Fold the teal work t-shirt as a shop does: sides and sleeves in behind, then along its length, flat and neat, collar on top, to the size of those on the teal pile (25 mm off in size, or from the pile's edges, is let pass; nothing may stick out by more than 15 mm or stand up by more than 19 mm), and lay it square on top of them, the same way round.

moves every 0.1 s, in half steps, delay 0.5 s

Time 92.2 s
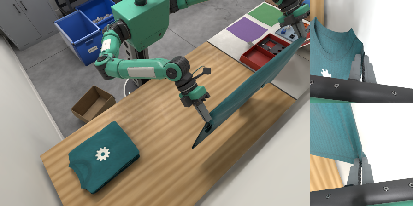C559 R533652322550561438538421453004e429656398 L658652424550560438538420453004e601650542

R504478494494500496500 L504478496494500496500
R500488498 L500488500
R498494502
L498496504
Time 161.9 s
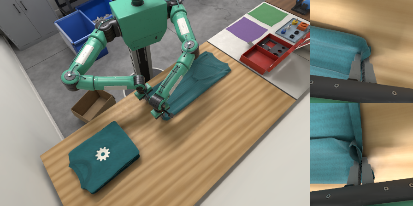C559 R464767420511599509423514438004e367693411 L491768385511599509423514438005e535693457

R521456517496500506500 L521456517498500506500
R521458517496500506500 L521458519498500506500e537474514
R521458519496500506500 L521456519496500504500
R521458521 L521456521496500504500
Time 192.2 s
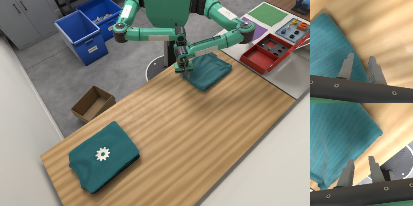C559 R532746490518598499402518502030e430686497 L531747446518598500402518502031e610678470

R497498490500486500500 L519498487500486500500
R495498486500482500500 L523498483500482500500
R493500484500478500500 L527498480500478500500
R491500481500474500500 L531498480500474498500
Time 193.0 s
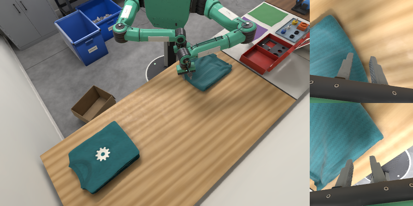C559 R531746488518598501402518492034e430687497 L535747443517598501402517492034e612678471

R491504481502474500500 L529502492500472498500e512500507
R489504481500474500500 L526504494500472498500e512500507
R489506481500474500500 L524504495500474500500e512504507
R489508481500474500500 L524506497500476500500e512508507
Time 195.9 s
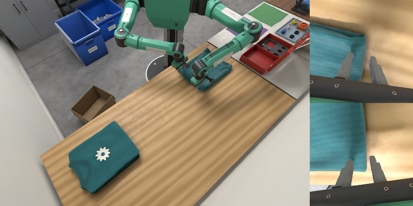C559 R526757473515598512424519438034e430696497 L555758436515598512424519438034e624684477

R498516502 L500516502
R498512502 L500512502
R500508502 L500508504
R500504502 L500504504
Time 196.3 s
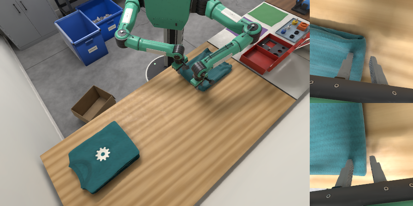C559 R526761473515598512424519438034e430698497 L555762436515598512424519438034e623685477

hold
hold
hold
hold
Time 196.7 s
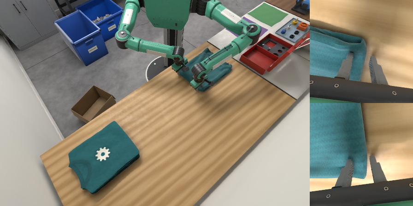C559 R526765474515598512424519438034e430700497 L555766436515598512424519438034e623687477

hold
L498500502
hold
L500500502
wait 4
R498500502
R500502502 L500500502
R500504504 L500502502
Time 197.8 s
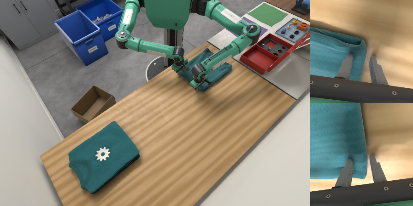C559 R526765474515598512424519438034e431700497 L555766436515598512424519438034e623688477

R500504504
hold
L498500502
R500502502 L498502502
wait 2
R500502504 L500500502
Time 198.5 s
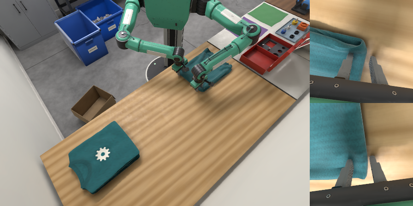C559 R526766474515598512424519438034e431701497 L555767436515598512424519438034e623688477

hold
hold
hold
hold
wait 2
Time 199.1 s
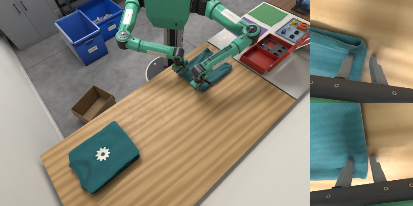C559 R526766474515598512424519438034e431701497 L555767436515598512424519438034e623688476

R498502502500500500495 L500500502498500500495
R500502504502500498500 L502502504500500498500
R502502504504500496492 L502502506502500496496
R502502504504500494500 L502500504504500494500
R502502504504500494497 L504500504506500494493
R504502506506500492500 L504500506506500492500
R504502506507500490494 L504502506507500490497
R504502506507500490500 L504500504507500490500
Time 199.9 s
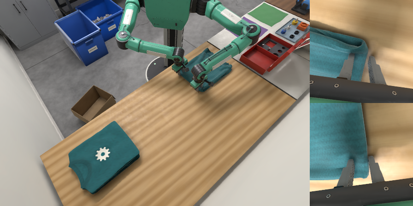C559 R527766474516598513424521438022e431701497 L556767436516598512424520438025e623688476

R504502506509500490492 L504500506509500490492
R506500508509500488492 L506500506509500488492
R504502506509500488500 L506502506509500488495
R504502506 L504500504506500492495
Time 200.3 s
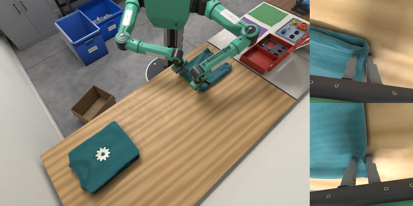C559 R527766474521596517425527439016e430704498 L556767437521596517425527439016e621688475

R502502504502500498500
hold
hold
hold
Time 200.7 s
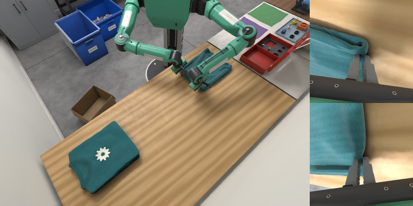C559 R528766475529593523428537441008e427707499 L557767438528593522428536441007e617688473

hold
hold
hold
hold
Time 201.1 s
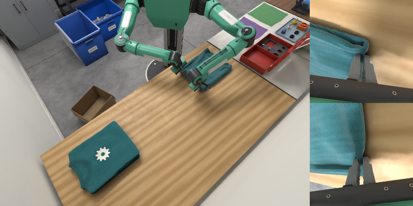C559 R528766476530592525429539442007e427709499 L557766438530592524428539442006e616688472

R500498502 L502498504498502500500
R500492504498500502500 L502492504
R502484504496500504500 L502484504496500504500
R502478504496500506500 L502476504496500506500
R502470506496500508500 L504470504496500506500
R500466506494500508500 L502466504494500508500
R500466504492500508500 L502464506492500508500
R500466504491500510500 L502464504491500510500
R502466504491500510500 L502466504493500510500
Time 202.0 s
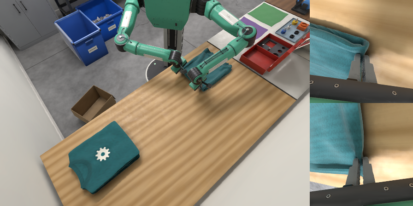C559 R529764476529593523428538442007e427707499 L558765438529593523428537442006e617687473

R502466504491500510500 L504466504493500510500
R500466502493500510500 L502464504491500510500
R500466502493500510500 L500464504491500510500e519486515
R500466504491500510500 L502466504491500510500e521486517
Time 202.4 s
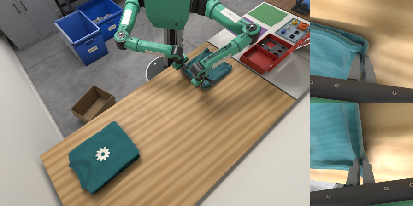C559 R529758476524595519426531440006e429701498 L559758439524595518426530440006e622685476

R500466504491500510500 L502466504491500510500
R500466502491500510500 L502466502491500510500
R500466502491500510500 L502464502493500510500
R500468504493500510500 L502468502494500508500
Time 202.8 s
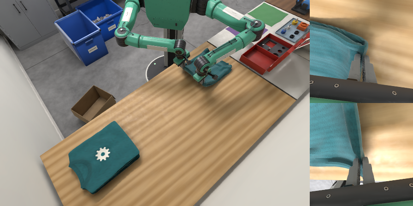C559 R530751476517598513424521439006e432693496 L559751439517598513424521439006e628683480

R500472504496500508500 L502472504494500508500
R500478502496500506500 L500478504494500506500
R500484502496500504500 L500484502496500504500
L498490502
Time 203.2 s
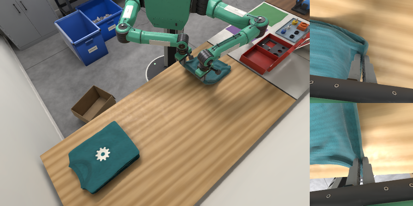C559 R530744476510599507423512438006e435686496 L560744439510599507423512438006e633681484

hold
hold
hold
hold
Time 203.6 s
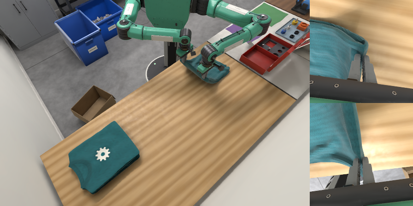C559 R530738477504600503422505437006e438680496 L560739440504600502422505437006e636680487

L500498502
hold
hold
hold
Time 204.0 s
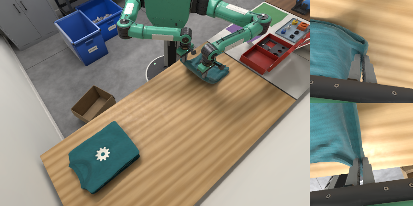C559 R530737477503600502422504437006e438679496 L560738439503600502422504437006e637680488

hold
hold
hold
R498498502500500500497
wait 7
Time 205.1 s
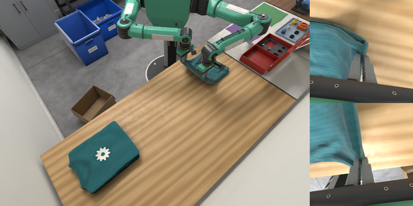C559 R530737477503600503422504437005e438679496 L560738439503600502422504437006e637680488

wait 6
R500496504
R498492504 L498492502
R498486502498500502500 L498486502498500502500
R498478502 L498476502
R498470502498500504500 L498470504498500504500
R496464502498500504500 L496464502498500504500
R496462502496500504500 L496460502498500504500
R496460500496500504500 L496460500496500504500e502484504
R496460500498500504500 L496460500
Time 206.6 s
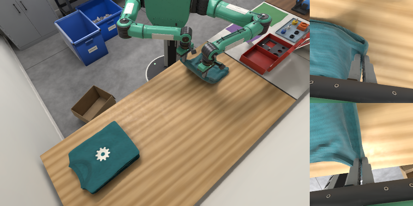C559 R530735476502600502422503437005e438679496 L560736439503600501422503437006e637679488

R494460500498500504500 L494458500498500504500
R494460498496500504500 L494460500498500504500
R494460498496500504500 L496460500496500504500
R494460500498500504500 L494460500496500504500
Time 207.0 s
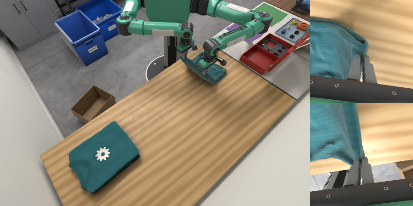C559 R530728476500600500422500437005e439674496 L560729439500600500422500437006e638678489

R494460500498500504500 L494460500498500504500
R492460498496500504500 L492460498498500504500
R492460498496500504500 L494460498496500504500
R494460498496500504500 L494460500496500504500
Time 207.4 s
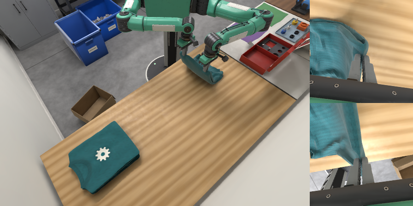C559 R529720476497600498422496437005e440668497 L559721438497600498422496437006e638675490

R494460498496500504500 L492460500496500504500
R492462498496500506500 L492460498496500504500e494486498
R490460497496500506500 L492460496496500506500e496484500
R492460498496500506500 L492458496496500506500
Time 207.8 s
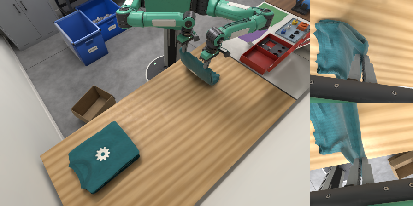C559 R528712475494600495422493437005e441663498 L558712438494600496422493437006e638673490

R492460496496500506500e509462515 L490458497496500506500
R490460495496500506500e509450521 L490460495496500504500
R488458493496500506500e507458518 L490460493496500504500
R488458493496500504500e507470512 L488458493496500506500
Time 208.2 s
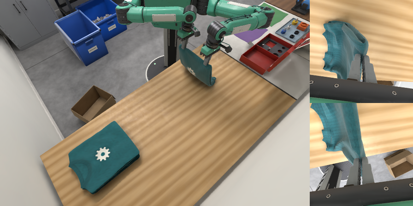C559 R527704474491599493423488437005e442658500 L557704437491599493423489438006e637671490

R488460493496500504500 L488460493496500506500
R488462491496500506500e509468515 L488460493496500506500
R488462491496500506500e511458521 L486462493494500506500
R488462493496500506500e509464521 L488462493494500506500
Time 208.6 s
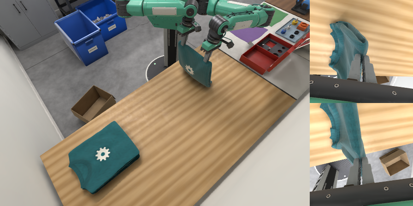C559 R525695472487599490423483438005e443649503 L555696435488599490423484438006e636668489

R486462491496500506500 L488462491496500504500
R486464491494500506500 L486464491496500504500
R485466489494500506500e509472517 L485466489494500506500
R485466487494500506500e513464523 L485466489494500508500
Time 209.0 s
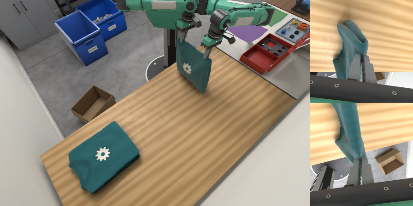C559 R523687470484598487424479438005e444642506 L553688433483598487424479439006e634665489

R487464487494500508500e515470521 L487464487494500508500
R485466485493500510500 L485466485494500508500
R483468483494500508500 L483468483493500510500
R481468479492500508500 L481468481491500510500
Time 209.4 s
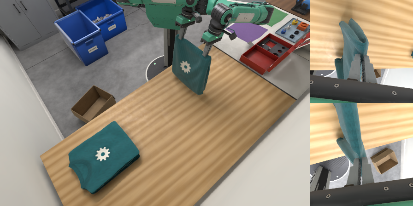C559 R520680467480597484425474439004e445636510 L550680430480597484425474439006e632663487

R481468479492500508500 L481468479492498508500
R481470479493500510500e519482515 L483468479494498508500e484486493
R481470477493500510500e523474521 L481470477494500508500
R481470477492500508500e519480517 L481470477492500508500
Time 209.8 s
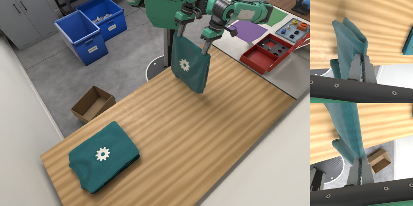C559 R518673464474594480427467440004e447629514 L548673427475595480426468441006e630661486

R483472479494500506500 L483474479494500508500
R483478481494500506500 L483478481494500508500
R487484485496500506500 L487484485496500506500
R490488491496500504500 L490488491496500504500
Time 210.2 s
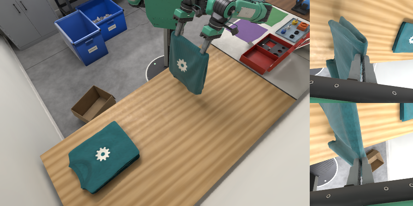C559 R514667458468592475429460442004e450626517 L544667421469592475429460442006e627659485

R496492498 L494490498
hold
R498498504
hold
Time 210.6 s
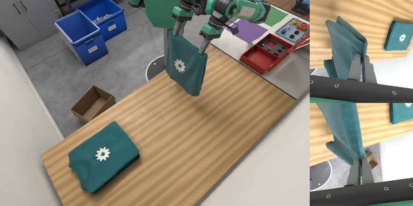C559 R511662453464589471431454444004e452623520 L541663416464589471431454444006e624657483

hold
hold
hold
R496498506
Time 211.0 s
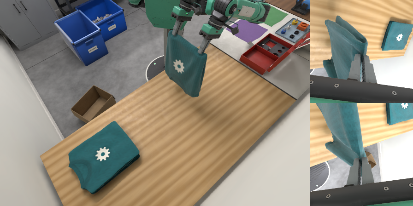C559 R510661452464588470432453444004e453622520 L540661415463588470432453444006e623657483

hold
hold
hold
hold
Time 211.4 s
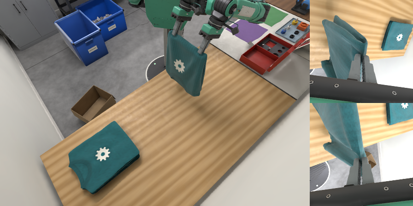C559 R510661452464588470431453444004e453622520 L540661415463588470432453444006e623657483

hold
hold
hold
hold
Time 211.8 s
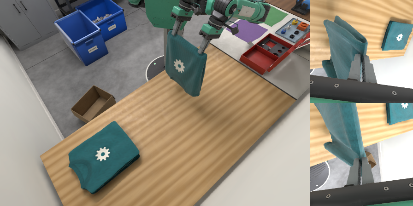C559 R510661452464588470431453444004e452622520 L540661415463588470432453444006e623657483

hold
hold
B502499500
B508494500
R498498502 B517488500
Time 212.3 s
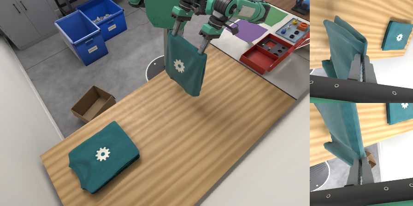C559 R510661452464588470431453444004e452622520 L540661415463588470432453444006e623657483

B527482500
B535477499
B542472499
B548469499
R500496506 L502496506500500500500 B552466499
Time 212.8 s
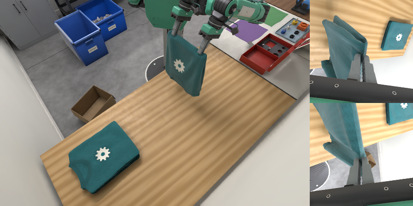C559 R509661451463588470432453444004e451622519 L539661414463588470432452444005e622657482

B554464500
B555463500
B555463499
B553464499
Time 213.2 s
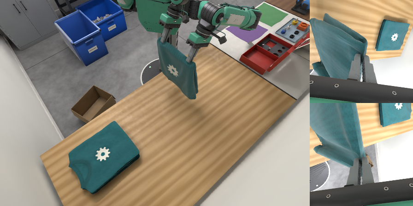C559 R493661438464588470431453445004e438622508 L522662401463588470432453444005e608657470

L500496504 B550467499
B544471499
B538475499
B530480500
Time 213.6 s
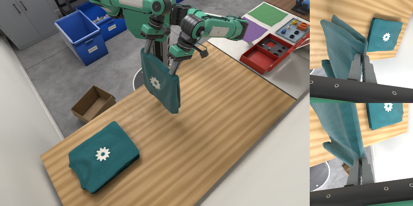C559 R471661420463588470431453445004e417622490 L501662383463588470432453444005e587657452

B522486500
B512492500
hold
B501499500
